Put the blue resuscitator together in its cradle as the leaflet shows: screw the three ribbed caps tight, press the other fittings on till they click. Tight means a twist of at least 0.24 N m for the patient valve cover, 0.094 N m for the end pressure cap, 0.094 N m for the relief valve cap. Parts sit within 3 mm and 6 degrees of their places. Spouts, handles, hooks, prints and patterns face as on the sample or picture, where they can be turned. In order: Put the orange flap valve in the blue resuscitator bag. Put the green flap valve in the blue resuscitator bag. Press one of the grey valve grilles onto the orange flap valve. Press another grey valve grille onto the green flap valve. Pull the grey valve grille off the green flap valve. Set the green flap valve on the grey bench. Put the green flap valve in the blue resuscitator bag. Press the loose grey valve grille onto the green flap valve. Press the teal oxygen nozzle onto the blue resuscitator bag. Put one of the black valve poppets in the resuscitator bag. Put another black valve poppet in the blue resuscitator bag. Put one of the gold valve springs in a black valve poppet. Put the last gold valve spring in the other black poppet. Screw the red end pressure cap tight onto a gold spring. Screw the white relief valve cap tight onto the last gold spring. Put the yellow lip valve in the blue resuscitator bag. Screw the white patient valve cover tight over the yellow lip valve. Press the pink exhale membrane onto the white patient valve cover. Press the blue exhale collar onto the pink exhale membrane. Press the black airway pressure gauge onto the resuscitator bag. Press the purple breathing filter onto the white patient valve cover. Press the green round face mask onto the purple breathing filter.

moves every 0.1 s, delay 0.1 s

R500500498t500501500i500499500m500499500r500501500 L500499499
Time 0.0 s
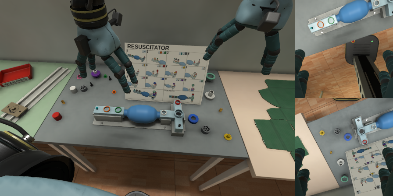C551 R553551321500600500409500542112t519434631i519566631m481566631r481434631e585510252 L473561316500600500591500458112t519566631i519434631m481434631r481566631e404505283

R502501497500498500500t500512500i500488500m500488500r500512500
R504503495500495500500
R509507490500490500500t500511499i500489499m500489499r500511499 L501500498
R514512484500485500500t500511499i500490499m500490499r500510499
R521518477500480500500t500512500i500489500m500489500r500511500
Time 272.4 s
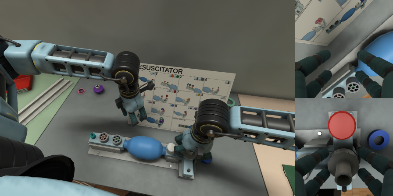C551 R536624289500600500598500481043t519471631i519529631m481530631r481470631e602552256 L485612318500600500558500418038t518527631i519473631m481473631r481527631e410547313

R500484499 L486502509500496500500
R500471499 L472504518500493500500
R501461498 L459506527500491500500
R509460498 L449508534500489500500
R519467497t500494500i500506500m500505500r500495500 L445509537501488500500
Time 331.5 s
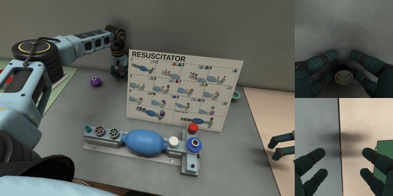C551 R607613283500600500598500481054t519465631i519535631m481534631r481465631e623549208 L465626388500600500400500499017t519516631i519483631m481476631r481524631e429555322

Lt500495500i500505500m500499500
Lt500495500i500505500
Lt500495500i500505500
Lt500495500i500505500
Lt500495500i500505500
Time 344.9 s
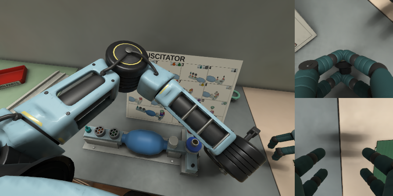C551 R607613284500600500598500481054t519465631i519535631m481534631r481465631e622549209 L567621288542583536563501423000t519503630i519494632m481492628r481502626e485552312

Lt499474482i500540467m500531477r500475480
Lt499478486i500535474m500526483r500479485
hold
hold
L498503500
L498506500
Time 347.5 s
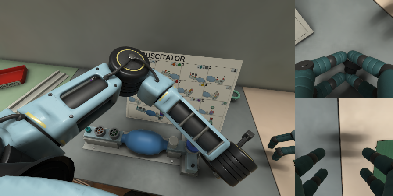C551 R607613284500600500598500481054t519465631i519535631m481534631r481465631e622549209 L568625288544582537565499424001t519513628i519496626m481495627r481510627e486555312

Lt500514502i500480503m500480503r500516503
Li500482502m500482502r500514502
Lt499507500i500488501m500487501r500509501
R498499500i500499500m500499500r500501500 L498499500i500493500r500505500
R496500501499502503500t500504500i500494500m500494499r500506500 L498497500502500498500t500505500i500493500m500493500r500506500
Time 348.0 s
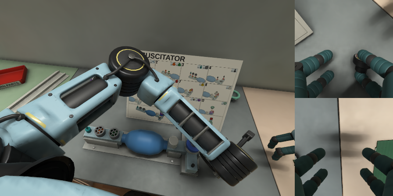C551 R607613284500600500598500481054t519465631i519535631m481534631r481465631e622549209 L568625288544582536564499423038t519529631i519474631m481475631r481526631e486555312

R493500502497505506500t500503500i500498500m500498500r500502500 L498494500503500496500t500510500i500489500m500488500r500511500
R489501503495509510500t500505499i500494499m500494499r500506499 L499492499505500495500t500512500i500487500m500486500r500513500e502493499
R486501504494511512500t499500500i500501500m500501500r500499500 L499490499505500494500t500510500i500489500m500489500r500512500
R485502505493513513500t500499500i500501500 L499490499506500493500t500507500r500509500
R484502505492513514500 L498490499506500493500t500504500m500497500r500507500
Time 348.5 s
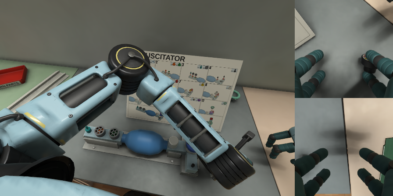C551 R604613285490599496596508473046t519469630i519531631m481530631r481470631e622550212 L568623288548578540564500423065t519541631i519460631m481460631r481540631e486553312

R484503505491513514500 L498490499506500493500t500503500
R484502505490513514500 L498490499506500493500t500501500
R485503505490513513500 L499490499506500493500r500501500
R484503505489513513500 L499490499506500493500t500496500i500505500m500505500r500495500
R484503505489512513500 L499491500505500493500t500491500i500513500m500513500r500486500
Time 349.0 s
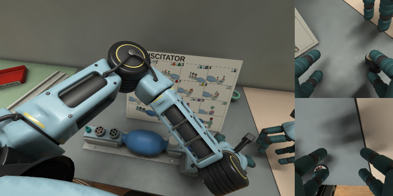C551 R597614287469594487585522453049t519468631i519532631m481532631r481468631e621552218 L568619288556569546564500423072t519546631i519457631m481458631r481546631e486552312

R484503505489512513500 L498492499505500494500t500486499i500520498m500520498r500478498
R484502505488512513500 L498494500t500490499i500512499m500512499r500485499
R485503505488511512500 Lt500498500i500501500m500501500r500496500
R486502504489509510500 Lt500504501i500493501m500493501r500505501
R488502503491507508500e496504513 Lt500506501i500491501m500491501r500508501
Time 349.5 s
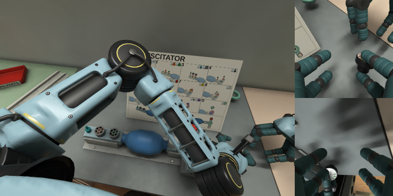C551 R591616289448583479570527434049t519468631i519532631m481532631r481468631e620555225 L567615288560562550564500423044t519533630i519473630m481473630r481528630e486551311

R492501501494505505500e497501510 Li500492500m500492500r500508500
Lt500504500i500494500m500493500r500506500
Li500495500r500505500
Lm500496500r500504500
R499499500 L499500499t500501500i500497500
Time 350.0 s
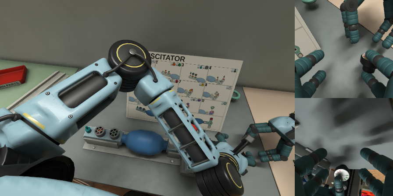C551 R588616290441577475564526427049t519468631i519532631m481532631r481468631e619556229 L568615288560562550564500423062t519540631i519462631m481462631r481537631e486551311

Lm500498500r500502500
Lt499501500m500498500r500502500
R498499500
Li500499500
Lt500501500
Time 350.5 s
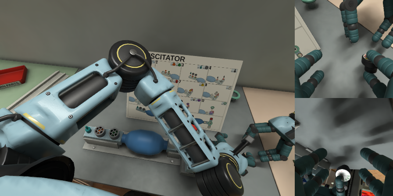C551 R588616290441577476564526427049t519468631i519532631m481532631r481468631e619556229 L568616288560562550564500423065t519541631i519460631m481459631r481540631e486551311

R498499500 Lr500501500
hold
hold
R496500497498500497500 Li500499500
R494501495495501495500
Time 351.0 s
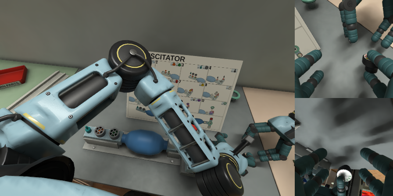C551 R587616290441577475564526427049t519468631i519532631m481532631r481468631e619556229 L568616288560562550564500423067t519542631i519459631m481459631r481541631e486551311

R491501493492501492500
R490501491490501491500
R488502490490501491500
R488502489491501492500
R489501491494501494500
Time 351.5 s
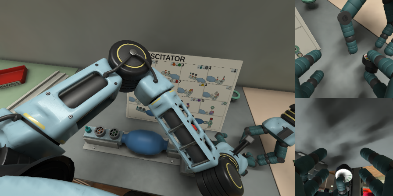C551 R584617287449580467565510424049t519468631i519532631m481532631r481468631e618555230 L568616288560562550564500423067t519542631i519459631m481459631r481541631e487551311

R491501492t500505500i500495500m500495500r500505500
R493500495499500499500
R496500497500499500500i500495500m500495500r500505500
Rt500504500i500495500m500495500r500505500
R499499500500500500500t500504500i500495500m500495500r500505500
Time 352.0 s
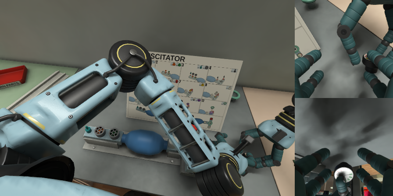C551 R581618284452580464565504424040t519472631i519528631m481527631r481472631e618554231 L568616288560562550564500423067t519542631i519459631m481459631r481541631e487551311

Rt500504500i500495500m500495500r500505500
R499499499500500500500t500504500i500495500m500495500r500505500
Rt500504500i500495500m500495500r500505500
Rt500504500i500495500m500500499r500499500
Rt500504500i500495500m500501499
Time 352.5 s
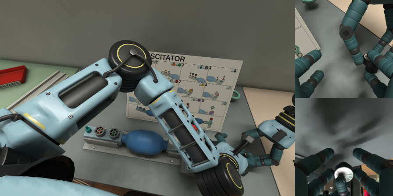C551 R581618284452580464565504424026t519479631i519520631m481523632r481477631e618554231 L568616288560562550564500423068t519542631i519459631m481459631r481541631e487551311

Rt500504500i500495500
Rt500504500i500495500
Rt500504500i500495500m500501500r500501500
Rt500504500i500495500
Rt500504500i500495500
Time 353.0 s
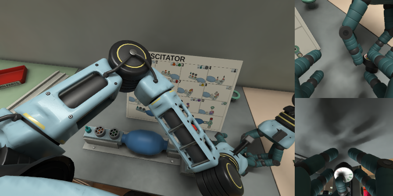C551 R581618284452580464565504424012t519485631i519513631m481524631r481475631e618554231 L568616288560562550564500423068t519542631i519459631m481459631r481541631e486551311

Rt500504500i500495500
Rt500504500i500495500
Rt500504500i500495500
Rt500504500i500496500
Rt500504500
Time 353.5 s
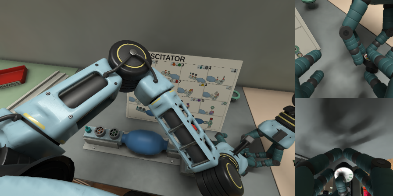C551 R581618284452580464565504424000t519491631i519506631m481524631r481476631e618554231 L568616288560562550564500423068t519542631i519459631m481459631r481541631e487551311

Rt500505500
Rt500507497i500487494m500487497r500514496
Rt500503498i500493497m500494499r500508498
Ri500493497
Rr500506499
Rm500495499
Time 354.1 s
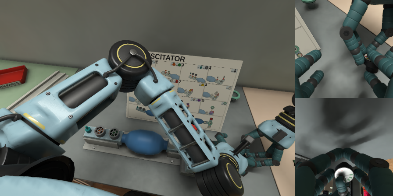C551 R581618284452580464565504424000t519493631i519505631m481523631r481478631e618554231 L568616288560562550564500423068t519543631i519459631m481459631r481541631e487551311

hold
hold
Rt500503499
hold
Ri500495498
hold
hold
Rt500502498
hold
Rt500502499
hold
hold
hold
hold
hold
hold
Ri500496498
hold
hold
hold
hold
hold
Rt500502499
hold
hold
hold
hold
Ri500497498
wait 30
L498499499
L497498499
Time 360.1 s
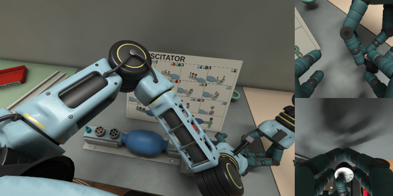C551 R581618284452580464565504424000t519492630i519505631m481523631r481478631e618554231 L568616288560562550564500423068t519543631i519459631m481459631r481541631e487551311

L495497499
L494496499
L494495498
L493495498
L493494497t500501500i500498500m500498500r500502500
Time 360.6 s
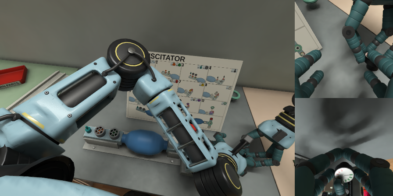C551 R581618284452580464565504424000t519492630i519505631m481523631r481478631e618554231 L566614288560562550564500423068t519543631i519459631m481459631r481541631e486551312

L492494497
L492493497
L491494497
hold
L496498499
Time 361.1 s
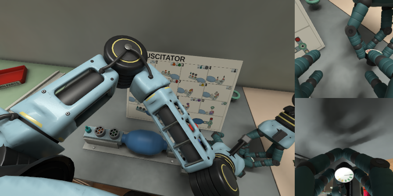C551 R581618284452580464565504424000t519492630i519505631m481523631r481478631e618554231 L563612287560562550564500423070t519543631i519457631m481457631r481543631e484549313

hold
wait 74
L498492499499500501500t500495500i500506500m500505500r500495500
R498499500500501499500 L496484499497500503500
R497496499500503497500 L491470499494499507500m500505500r500495500
R496491499500506494500 L485460499491499511500t500495500i500505500m500505500r500495500
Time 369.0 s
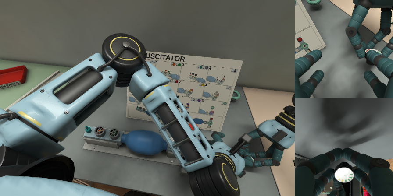C551 R581618284452580464565504424000t519492630i519505631m481523631r481478631e618554231 L562610286560563550564500423063t519540631i519461631m481460631r481540631e483548313

R494482498499512488500 L470457501487500516500t500499500i500501500m500501500r500499500
R492475497499517483500 L455460504483500519500t500490499i500515498m500515498r500485498
R489469496500522480500 L442469508481500521500t500497500i500502500m500502500r500497500
R487466496500525478500 L435477510481500522500t500489498i500516497m500516497r500484497
R485466495501527479500 L432485513483500521500t500502500i500496501m500496501r500504501
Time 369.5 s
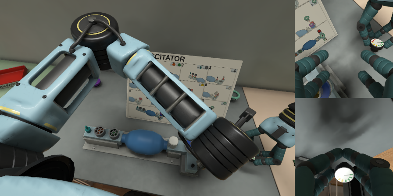C551 R579611284462588471550493413000t519492630i519505631m481523631r481478631e620549226 L549595287543583536564499424045t519532631i519470630m481470630r481530630e469539319

R484469495501528480500 L432489516484500520500
R481475494501530482500e499481495 L432494520485500519500m500492501r500508501
R477481493500532484500e497481500 L433498523487501517500
R473488492499533487500 L434502527489501515500i500498500
R470492491499534489500 L435504530491501512500
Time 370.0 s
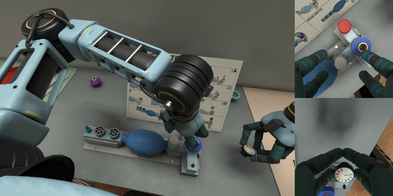C551 R573599282480597486506487401000t519492630i519505631m481523631r481478631e620541222 L520590294518597514564499423050t519533631i519467631m481467631r481533631e444540323

R469496490499534490500 L436506533492500511500
R468497490499534491500 L437508534493500509500
R468498490500535492500 L438509536494500508500
R468497490501535492500 L439510538496501507500e445509471
R468498490502535493500 L442510541497501505500e451507469
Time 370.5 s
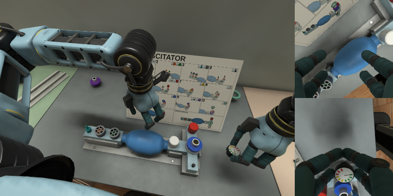C551 R561596278490599493456489411000t519492630i519505631m481523631r481478631e618535226 L494593307505600502563499423051t519534631i519466631m481466631r481534631e416545317

R468498490502535493500 L444511543
R465501488502535494500 L446511545500501502500
R462503488502534495500e478480529 L447511547
R460508487502530497500e476482531 L448511549
R462511488501525499500 L450512551501501501500
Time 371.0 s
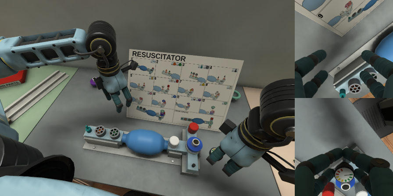C551 R547596274499600499417498444000t519492630i519505631m481523631r481478631e612528236 L471597326501600499562498422051t519534631i519466631m481466631r481534631e398549303

R469511490500518500500 L452513552
R478509492500512501500 L454513553501501501500
R488505495 L456514554501501501500
L458515555501501502500
R499501498500501501500 L461517556501501502500
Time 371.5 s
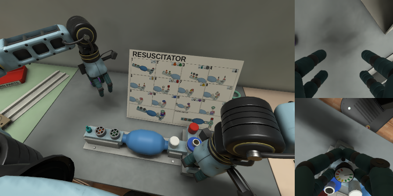C551 R534601270500600500406500467000t519492630i519505631m481523631r481478631e604524246 L451603348502600499561498421051t519534631i519466631m481466631r481534631e393550298

R501500499 L463519556501501501500
L468520553
L472519547502501501500
L479515536
L485511525
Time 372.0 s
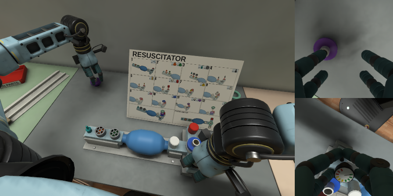C551 R534601270500600500405500468000t519492630i519505631m481523631r481478631e604524246 L437610371501600498560498420051t519534631i519466631m481466631r481534631e399552304

L492506513
hold
hold
hold
hold
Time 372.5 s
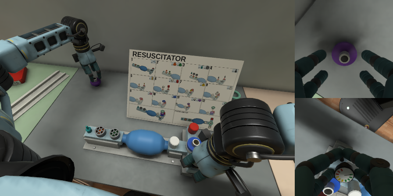C551 R534601270500600500405500468000t519492630i519505631m481523631r481478631e604524246 L433613378500600500559499420051t519534631i519466631m481466631r481534631e403553307

L500499499
hold
R501500498 L501498498
hold
hold
R501500499 L501499499
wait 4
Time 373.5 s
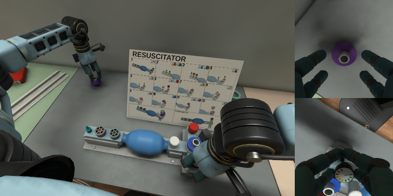C551 R534601270500600500405500468000t519492630i519505631m481523631r481478631e604524246 L433613378500600500559500420051t519534631i519466631m481466631r481534631e403553307

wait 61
R503506499500498500500
R504512499500496500500
R504516499
R503516499
R501513499
R501511499
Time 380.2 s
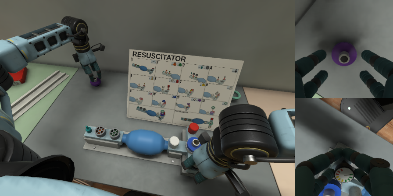C551 R535605270500600500406500465000t519492630i519505631m481523631r481478631e604526247 L433613378500600500559500420051t519534631i519466631m481466631r481534631e402553307

R500510499
R501510499
R500510499
R501511499
R500513499
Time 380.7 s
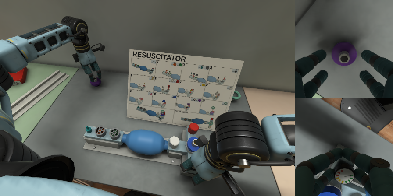C551 R536610271500600500407500464000t519492630i519505631m481523631r481479631e604528248 L433613378500600500559500420051t519534631i519466631m481466631r481534631e403553308

R501513499
R501508499
R500504498
hold
hold
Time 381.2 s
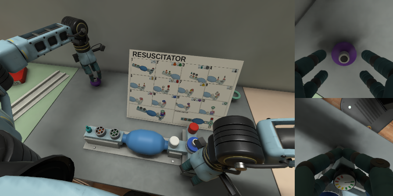C551 R536613271500600501406500465000t519492630i519505631m481521630r481481630e604530249 L433613378500600500559500420051t519534631i519466631m481466631r481534631e403553308

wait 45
R501503498499499500500t500499500i500499499m500498500r500502500
Rt500490501i500510501m500502501r500497501
R501502499t500480501i500522501m500507501r500492501
R500501499t500480500i500525500m500508501r500490501
Rm500509501r500489501
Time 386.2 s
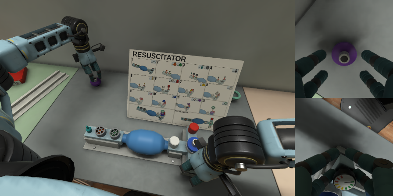C551 R536612271499600501407500464016t519482632i519513631m481521630r481480630e604530249 L433613378500600500559500420051t519534631i519466631m481466631r481534631e403553308

R500499498i500509500m500510502r500490501
Rt500499500i500503500m500510502r500497501
R500497498m500505501
R501494499t500501500m500499500r500501500
R501490499i500499500
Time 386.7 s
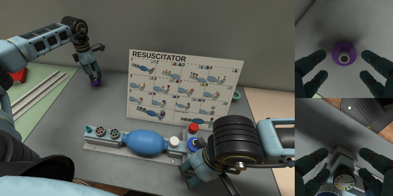C551 R536612270500600500407500464045t519469631i519530631m481532632r481469632e604530249 L433613378500600500559500420051t519534631i519466631m481466631r481534631e403553307

R501485499t500501500
R500482499r500501500
R500482499
R500485498t500505500i500495500m500494500r500505500
Rr500506500
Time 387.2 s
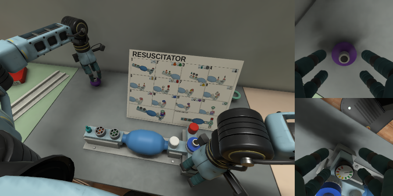C551 R536606270500600500407500464044t519470631i519530631m481530631r481471631e605527247 L433613378500600500559500420051t519534631i519466631m481466631r481534631e403553307

R500496499t500505500i500495500m500494500r500506500
Rt500505500i500495500m500494500r500506500
Rt500505500i500495500m500494500r500506500
Rt500505500i500495500m500494500r500506500
Rt500505500i500495500m500494500r500506500
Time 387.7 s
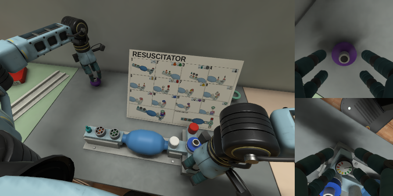C551 R535604270500600500407500464028t519478631i519523631m481521631r481479631e605526246 L433613378500600500559500420051t519534631i519466631m481466631r481534631e403553307

Rt500505500i500495500m500494500r500506500
Rt500505500i500495500m500494500r500506500
Rt500505500i500495500m500494500r500506500
Rt500505500i500495500m500494500r500506500
R501501499t500505500i500495500m500494500r500506500
